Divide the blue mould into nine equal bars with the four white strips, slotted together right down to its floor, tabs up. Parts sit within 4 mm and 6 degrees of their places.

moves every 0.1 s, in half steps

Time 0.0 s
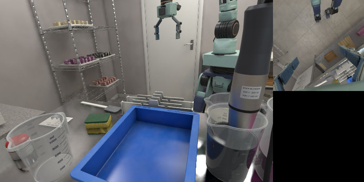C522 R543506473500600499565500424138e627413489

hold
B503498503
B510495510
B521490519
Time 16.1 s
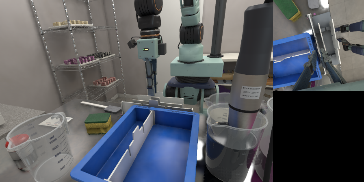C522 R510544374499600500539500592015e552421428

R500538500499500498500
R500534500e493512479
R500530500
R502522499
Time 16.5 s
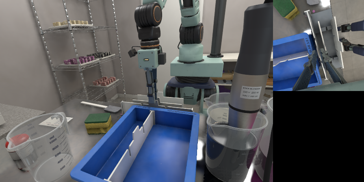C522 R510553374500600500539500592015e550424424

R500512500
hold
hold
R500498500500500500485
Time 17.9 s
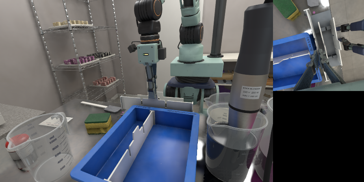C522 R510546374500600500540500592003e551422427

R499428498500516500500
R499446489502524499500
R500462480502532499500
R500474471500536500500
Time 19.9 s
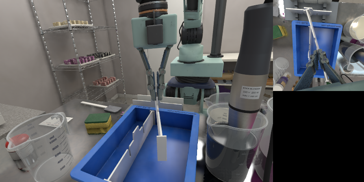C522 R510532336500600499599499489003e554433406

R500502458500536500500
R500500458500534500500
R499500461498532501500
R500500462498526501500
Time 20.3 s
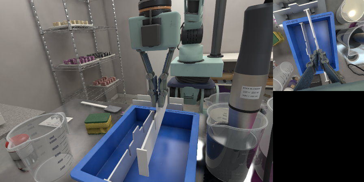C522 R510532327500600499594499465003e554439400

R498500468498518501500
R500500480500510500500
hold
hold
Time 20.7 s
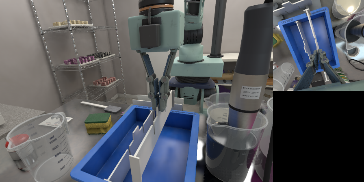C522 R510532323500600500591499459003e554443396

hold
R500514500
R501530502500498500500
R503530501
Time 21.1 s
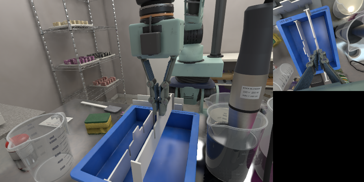C522 R510536323500600499591499460003e554443396

R502524499
R500522500
R500526500
R500534500
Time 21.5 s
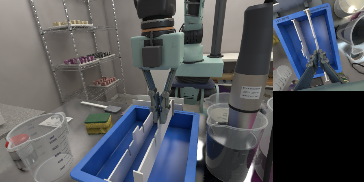C522 R510542323500600499591499460003e553445395

R500544500
R500548500
R500544500
R500532500
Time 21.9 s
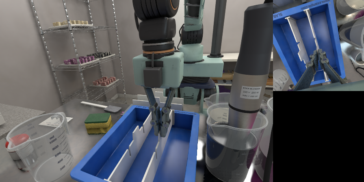C522 R510552323501600499591499459003e552448392

R501524502e503510492
R500514500e504506494
R500510500e502504495
R500506500
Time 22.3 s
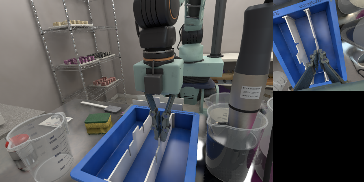C522 R510554323500600499591499459003e553449391

hold
hold
R500500500
hold
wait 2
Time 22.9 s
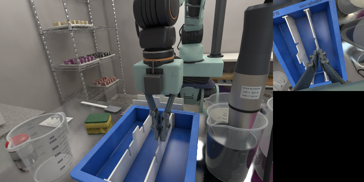C522 R510554323500600499591499459003e553449391

R500500500500500500510
R499500498500500500509
hold
hold
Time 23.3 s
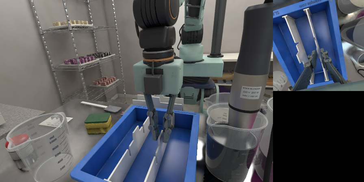C522 R510554323500600499591499459015e553449391

R501492502
R502468504500502500500
R502450510500510500500
R503456525500522500500
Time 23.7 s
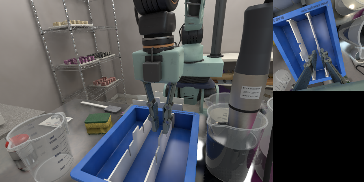C522 R510547325500600499589499455015e554446393

R506472541500532500500
R506482550500534500500
R507490554500534500500
R506498557502536499500
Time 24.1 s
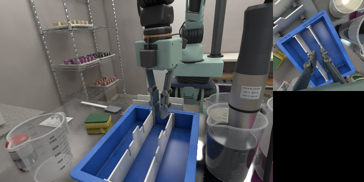C522 R512544336500600499574499433015e558438400

R506500555502536499500
R506500555500536500500
R506498555500534500500
R506498557502534499500
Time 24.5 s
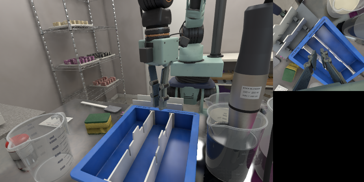C522 R513544348500600499554499416015e561432406

R506500557502536499500
R507502554501536502500
R507500554503534501500
R507498554502534499500
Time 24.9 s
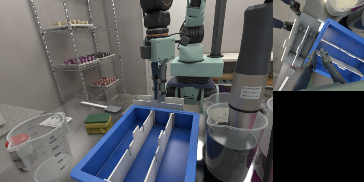C522 R514544360500600499530499404015e565427413

R506500555500536500500
R506500555500536500500
R507500554502534499500
R506500555502534499500
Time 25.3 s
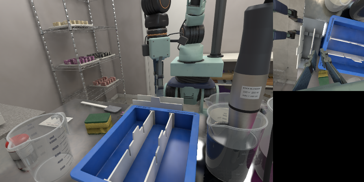C522 R515544370500600499506499400015e567422419

R506500557502534499500
R506500557501534502500
R506500555501536502500
R507500554502536499500
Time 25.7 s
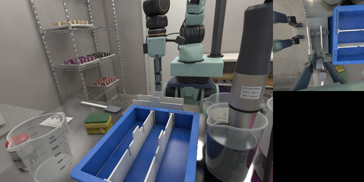C522 R517544384499600499476499403015e569418427

R506500552502532499500
R506500546502524499500
R504500533500514500500
R500502515
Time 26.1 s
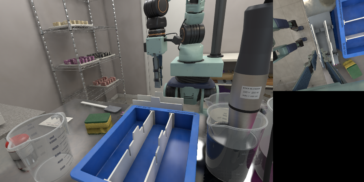C522 R518544392500600499462499408015e569416434

R500500504502502499500
hold
hold
R502516499
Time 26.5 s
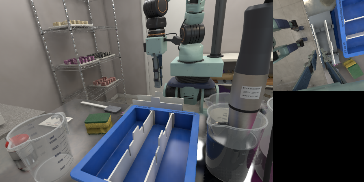C522 R518544393500600500461500408015e569416434

R503532497
R503542497e501514460
R500542500
R500532500
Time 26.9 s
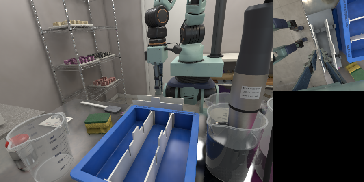C522 R518552392500600500461500408015e569419426

R500522500
R500512500
hold
hold
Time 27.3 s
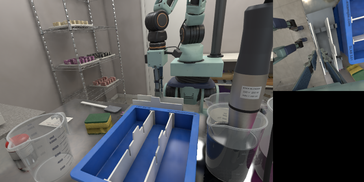C522 R518556392500600500461500408015e568420423

R500498500500500500485
hold
hold
hold
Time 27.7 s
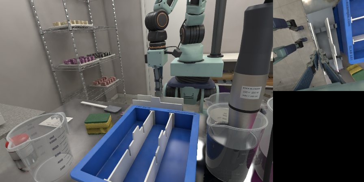C522 R518555392500600500461500408003e568420423

hold
hold
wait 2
R500468500
R499432498
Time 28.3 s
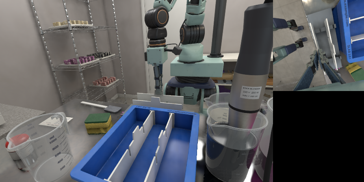C522 R518551392500600500461500408003e569419425

R499406498
R497402488501502502500
R490426454
R481456416
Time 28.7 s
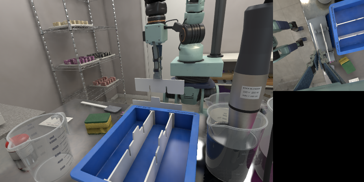C522 R517534389499600500460499408003e571415438

R477484394
R476498390499502498500
R475502393
R474502391
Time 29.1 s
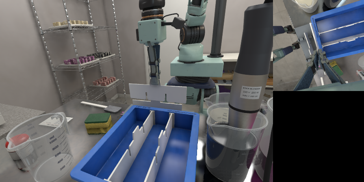C522 R512532363501600501459501409003e570423418

R476502390
R478504396496502502500
R479508413
R484510432
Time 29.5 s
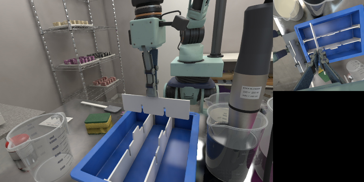C522 R507533342501600500459500409003e566434402

R490506460
hold
R500498500497500499500
hold
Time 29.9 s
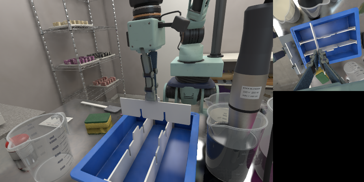C522 R507533339501600499459499409003e564437399

hold
R501514497
R500526496500498500500
R500528496
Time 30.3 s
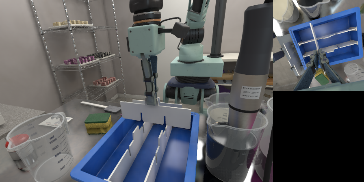C522 R506537338501600499459500409003e564438398

R501524497
R502520499
R500518500
R500520500
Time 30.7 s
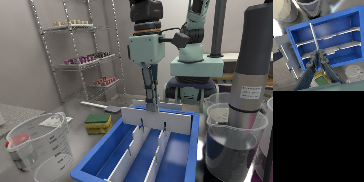C522 R506542338501600499459499409003e563440397

R500524500e506510489
R500532500e505512487
R502540499
R500540500
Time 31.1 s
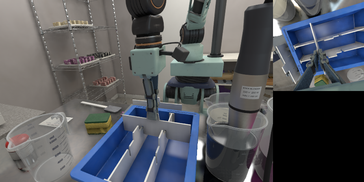C522 R507548337501600499459500409003e563442394

R500536500
R500528500
R500522500
R500514500
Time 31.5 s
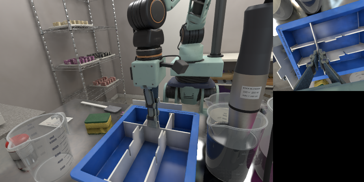C522 R507555337501600499459500409003e562445392

R500510500
hold
hold
R499500498500500500500
hold
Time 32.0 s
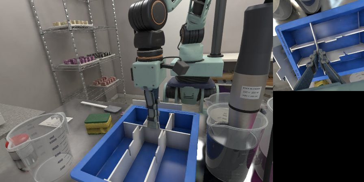C522 R507555337501600499459499409003e563445392

hold
hold
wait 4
R500500500500500500510
R500500500500500500509
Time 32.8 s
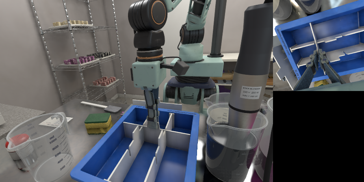C522 R507555337501600499459499409006e563445392

hold
hold
hold
R501482502
